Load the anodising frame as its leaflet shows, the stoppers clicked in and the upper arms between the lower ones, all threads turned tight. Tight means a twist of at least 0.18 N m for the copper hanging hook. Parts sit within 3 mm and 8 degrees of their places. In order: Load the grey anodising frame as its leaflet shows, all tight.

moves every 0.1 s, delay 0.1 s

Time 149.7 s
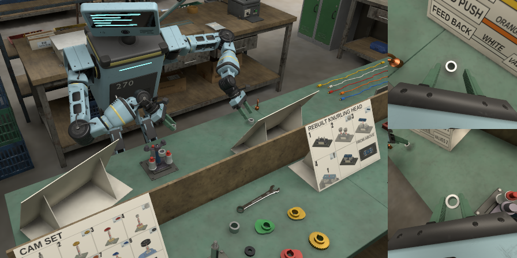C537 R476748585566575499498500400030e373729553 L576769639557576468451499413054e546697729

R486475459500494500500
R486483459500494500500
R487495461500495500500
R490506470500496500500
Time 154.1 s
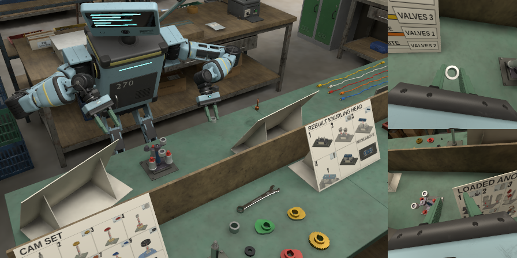C537 R417706522549572451429500430050e320697556 L520746595521576438405500469030e553708692

R482482459499516499500 L455490469500514501500e497505455
R486485469499512499500 L454490469500514500500e494503453
R490490479499508500500 L454490469500515500500
R495495490499505500500 L454490470499515500500
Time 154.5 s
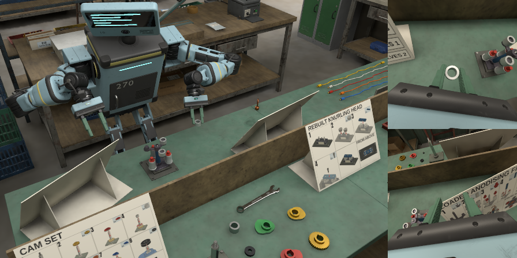C537 R411699508540571442417500444050e321695555 L500741582507576435401500490030e550710672

R499499497 L455491470499515501500
R500500500500500500500 L455492470500515501500e484498457
R500500500 L454493470500515500500e482496457
L454494470499515500500e479497459
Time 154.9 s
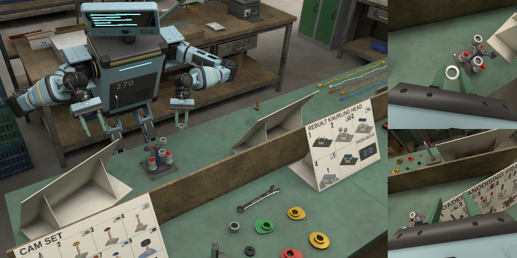C537 R410699507539571441416500445050e322695555 L480738569492576435401500512030e543709654

L454495470499514501500e476498461
L454496470500514501500
L454499471500515500500
L455502471500515500500
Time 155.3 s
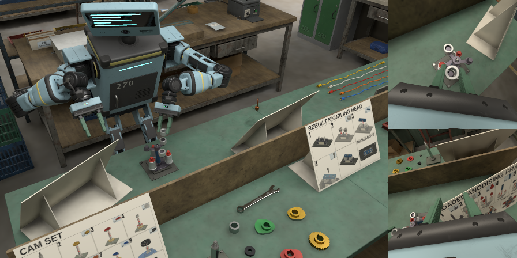C537 R410699507539571441416500445050e322695555 L460736556478576439406500533030e532709638

L458506473499513501500
L470512481499510501500
L483517490499507500500
L494513496500504500500
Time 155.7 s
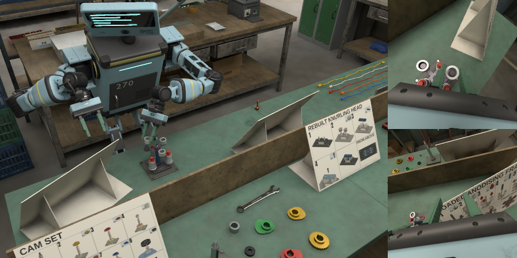C537 R410699507539571441416500445050e322695555 L447741548469575442412500548030e523711629

L499506499
hold
hold
L500504501
L500507502499500499500
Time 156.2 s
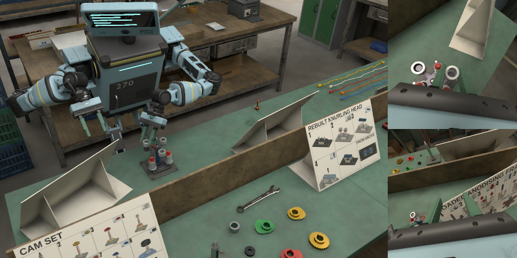C537 R410699507539571441416500445050e322695555 L446743548468575443413499549030e522713629

L500509501e501501501
L500509500
L500509500
L500509500
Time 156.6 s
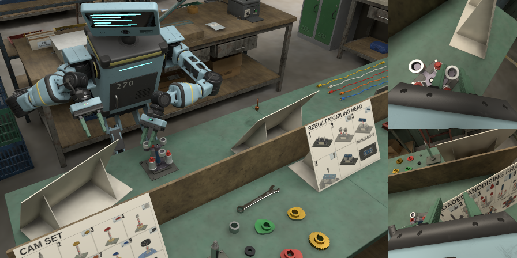C537 R410699507539571441416500445050e322695555 L446746548468575442413501549030e522714630

L500508500
L500506500
L500504500
hold
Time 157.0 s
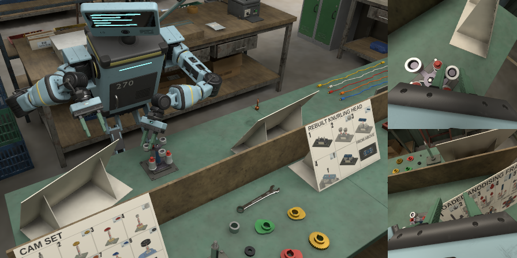C537 R410699508539571441416500445050e322695555 L446749548468575442413501549030e522715630

hold
L500500500500500500500
hold
hold
hold
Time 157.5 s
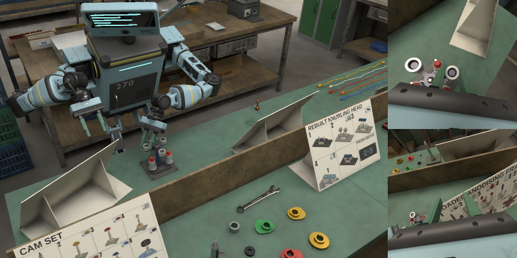C537 R410699507539571441416500445050e322695555 L446749548468575442413501549030e522715630

L500500500
hold
hold
hold
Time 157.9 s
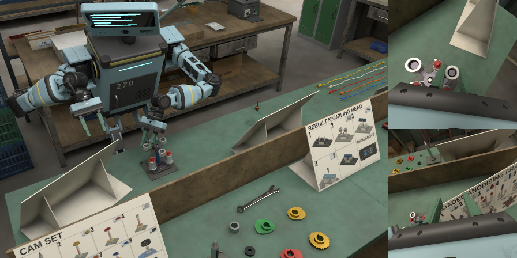C537 R410699507539571441416500445050e322695555 L446749548468575442413501549030e522715630

L500500500500500500510
hold
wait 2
L500499501
L502493503501500500500
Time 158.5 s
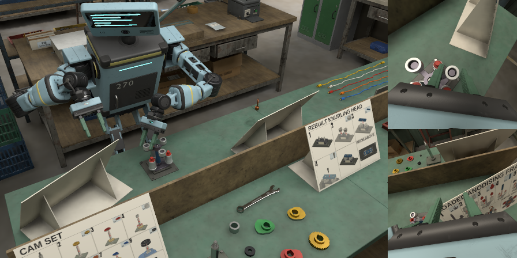C537 R410699507539571441416500445050e322695555 L446749548468575442413501549040e522715630

L506487507501499500500
L516482516503497499500
L526481526505496499500
L535483532506495499500
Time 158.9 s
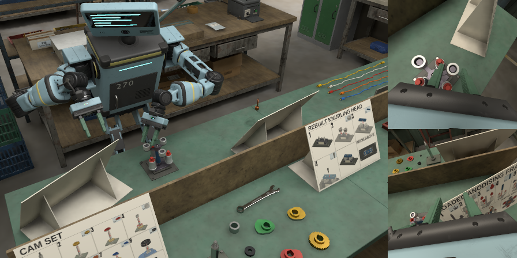C537 R410699507539571441416500445050e322695555 L451743553471577443411500546040e528711634

L539489535506495500500
L542493536506495500500e529490535
L543495536506494499500e528489537
L542497537507494499500e525490539
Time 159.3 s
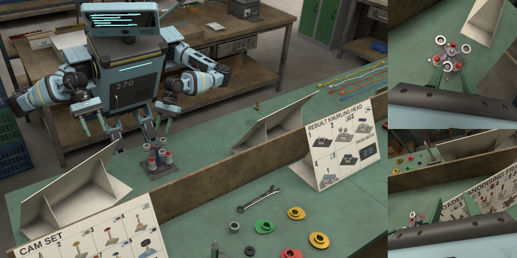C537 R410699507539571441416500445050e322695555 L468738568475581448408497539040e541707648

L542498537507494499500
L543498536506495499500
L544501537507495499500
L543501537507494499500
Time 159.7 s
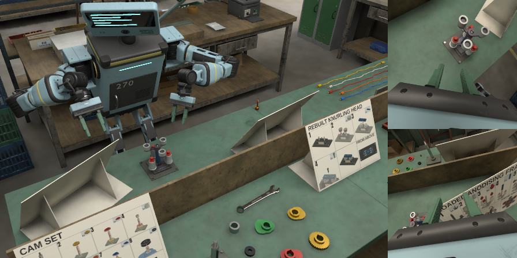C537 R410699507539571441416500445050e322695555 L486737583481586453405495531040e550704667

L542500537507494499500
L542501537507495499500e509490548
L543501536506495499500e506489549
L543502536506494499500
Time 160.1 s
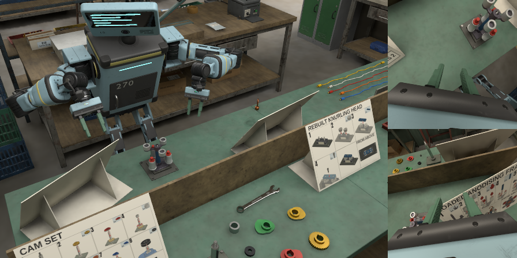C537 R410699507539571441416500445050e322695555 L505737599486591460403494522040e554700688

L542502536507494499500
L543503536507494499500
L542503536506494499500
L542503536506495500500
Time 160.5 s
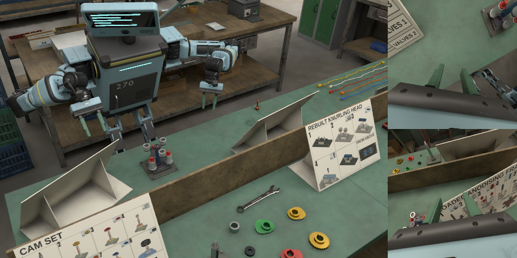C537 R410699507539571441416500445050e322695555 L523739614490594468401494513040e553698707

L543504537507495499500
L542505536507494499500
L542505536506494499500
L542505536506494499500
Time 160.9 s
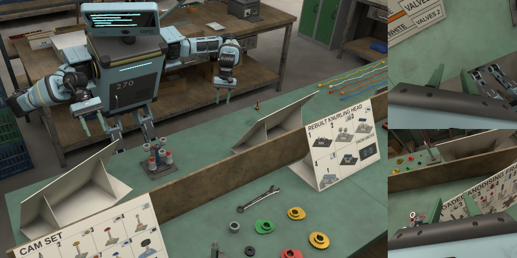C537 R410699507539571441416500445050e322695555 L542740629493597476400494504040e549695721

L542505536506494499500
L542506535506494499500
L542507536506495499500
L542508536507495499500
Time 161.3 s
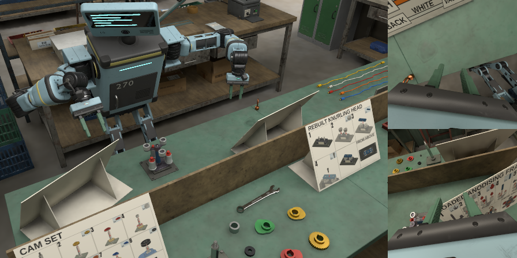C537 R410699508539571441416500445050e322695555 L560743645496599483400495495040e545693730

L542508536507494499500
L541510535506494499500
L541512535506494499500
L539516534506495499500
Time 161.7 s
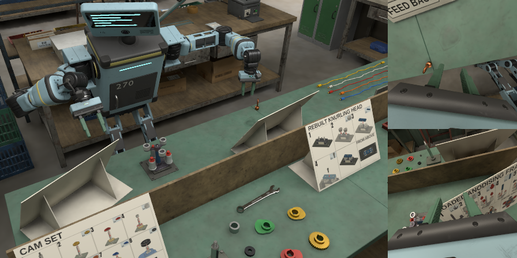C537 R410699507539571441416500445050e322695555 L578747660498600492401497486040e544692733

L535518530506495498500
L525520521505496498500
L514519512503497499500
L506513505
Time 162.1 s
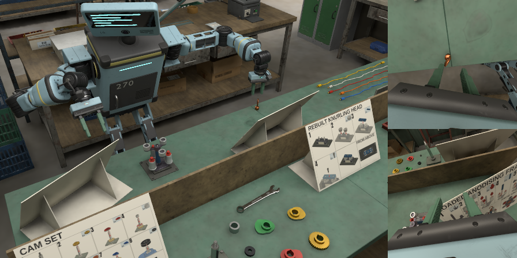C537 R410699508539571441416500445050e322695555 L591755671500600500402500480040e544693732

L502506501
hold
hold
L500501500500500500516
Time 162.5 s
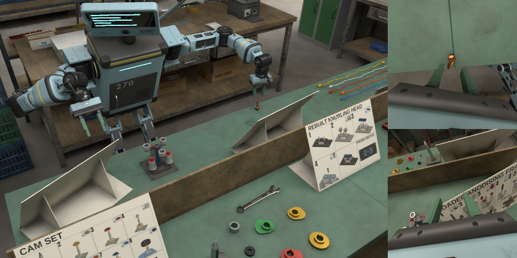C537 R410699507539571441416500445050e322695555 L592757671500600500402500479040e544693731

L501508500
L501517501
L502527501
L502533500
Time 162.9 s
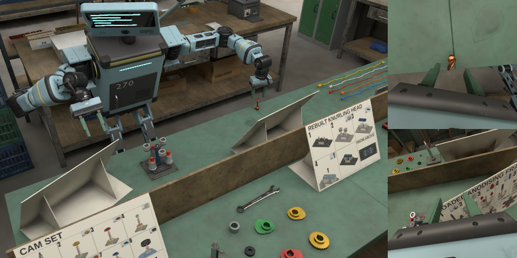C537 R410699507539571441416500445050e322695555 L593762672500600500402500479056e545694730

L501533499
L501528501500500499500
L500521501
L500515500
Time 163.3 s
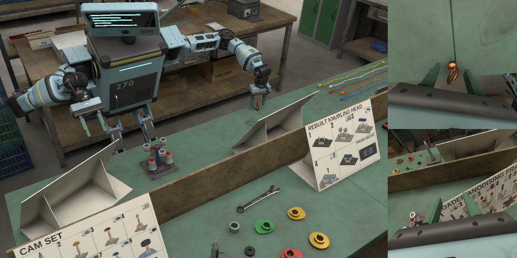C537 R410699507539571441416500445050e322695554 L593775672500600501402500479056e546697728

L500508500
hold
hold
L500500500500500500460
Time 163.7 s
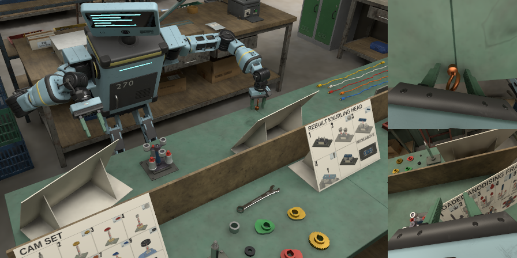C537 R410699507539571441416500445050e322695555 L593778672500600500402500479056e546697727

L500500500500500500460
L500500500500500500460
L500500500500500500465
hold
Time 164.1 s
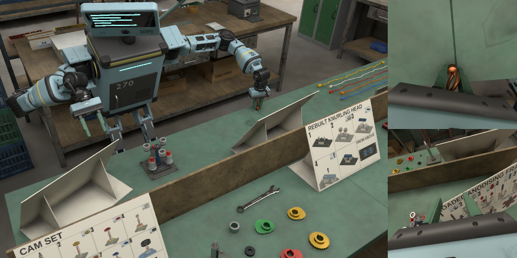C537 R410699507539571441416500445050e322695555 L593778672500600500402500479023e546697727

hold
L500498500
L500491500
L498483498500499500500
L488476489500495500500
L478472479500491500500
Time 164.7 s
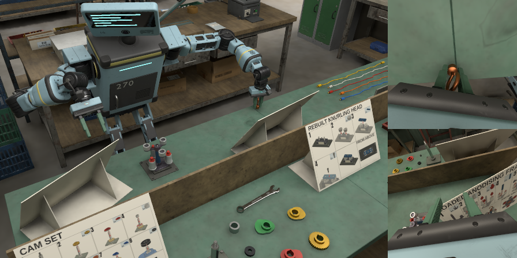C537 R411699508539571441416500445050e322695554 L592774671500600500403500477023e546696729

L470473471500490500500
L465476468500489500500
L463481466500489500500
L463482465500489501500
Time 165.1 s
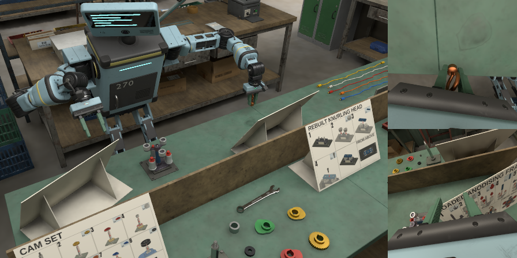C537 R410699507539571441416500445050e322695554 L579763659501600500407501463023e546696727

L462483464500488501500
L462484464500488500500
L462486464500489500500
L462486464500489500500e509507472
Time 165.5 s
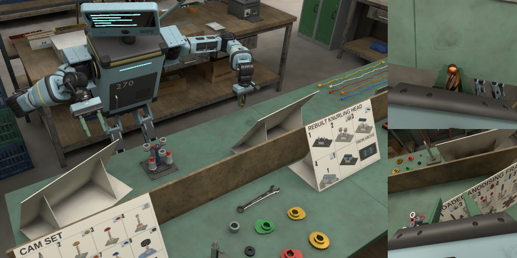C537 R410699507539571441416500445050e322695554 L562755644501600500415501447023e550699719

L462487464500488500500e509506468
L462487464500488500500e508507464
L461488465500489501500e507508460
L461487464500489500500e505507456
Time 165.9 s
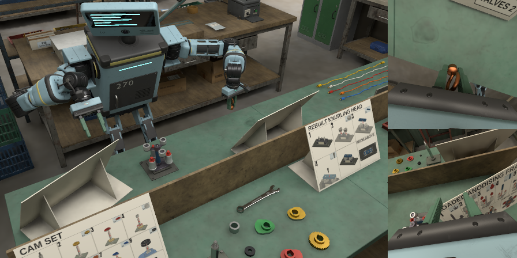C537 R410699507539571441416500445050e322695555 L546750629500600500425500434023e553702703

L461489464500489500500e503506454
L461488463500488500500
L461490463500488500500
L461490463500489500500
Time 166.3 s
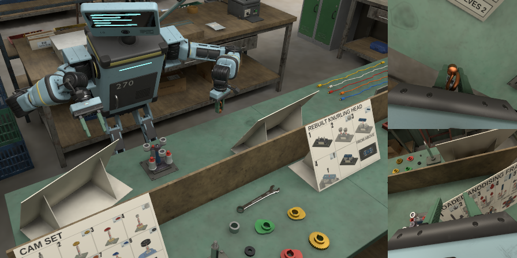C537 R410699508539571441416500445050e322695554 L529745613500600500438501422023e553705682

L461490464499489500500e492495452
L461490464499489501500e490488454
L461490463499488501500e487483454
L461491463500488500500e483483453
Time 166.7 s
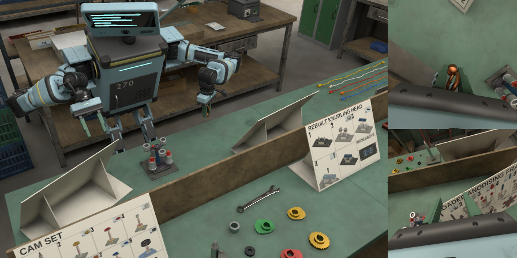C537 R410699508539571441416500445050e322695554 L512741598500600500451500413023e548701662

L461492463500489500500e479487453
L461492464500489500500
L461493464500489500500
L460493463499489500500
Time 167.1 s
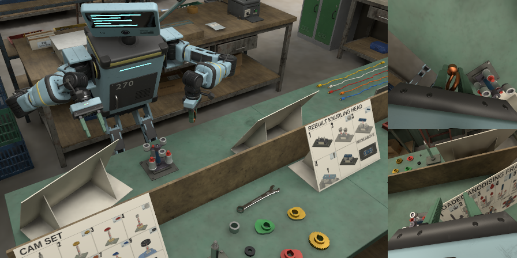C537 R410699507539571441416500445050e322695554 L495737582500600500467500406023e537697642

L460494463499489500500
L461495463499488500500
L461497464499488500500
L461499463499489500500
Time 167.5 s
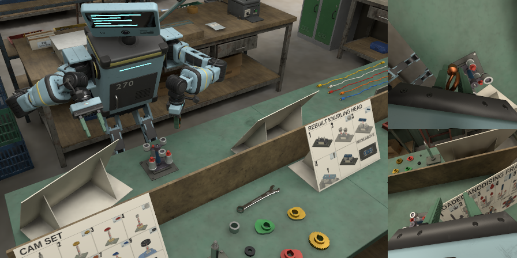C537 R410699507539571441416500445050e322695554 L477735567500600500484500401023e522694626

L461502464500489500500
L464506467500490500500
L473512475499492500500
L485516485499494500500
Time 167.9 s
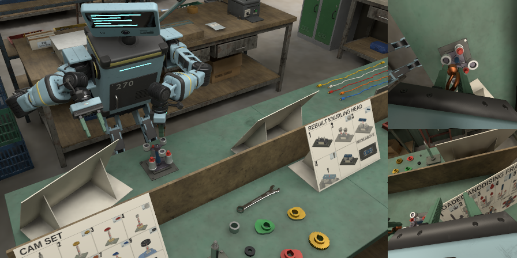C537 R410699507539571441416500445050e322695554 L461737552500600501499501400023e503694615

L495513494
L499506498
hold
hold
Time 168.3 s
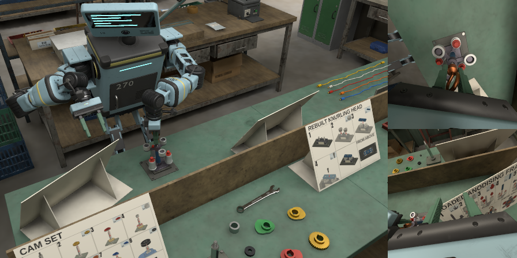C537 R411699508539571441416500445050e322695554 L459741550499600500503500400023e501695614

hold
L502504501
L502507501
L502508500
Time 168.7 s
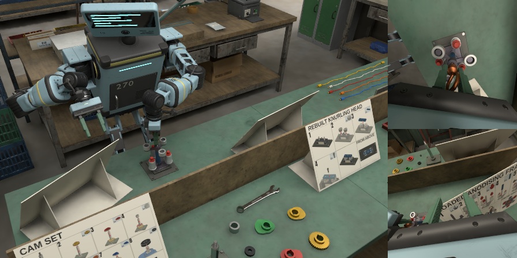C537 R410699507539571441416500445050e322695554 L459743550500600500503500400023e502696614

L501507500
L500506500
L499504500500501500500
L500502500500509500500
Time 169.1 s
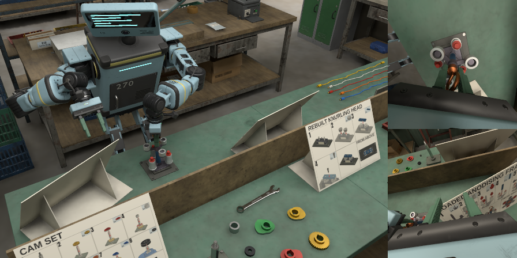C537 R410699508539571441416500445050e322695554 L459745550499600500503500400023e502698615

L500502500500521500500
L500502500500537500500
L501502500500549500500
L501502500500555500500
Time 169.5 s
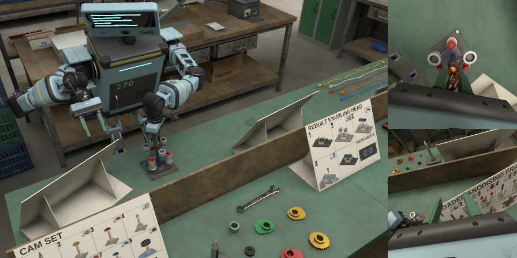C537 R410699508539571441416500445050e322695554 L459745550500600500455500411023e502697615

L500502499500557500500
L500502499500557501500
L500502499500557501500
L500502499500557501500
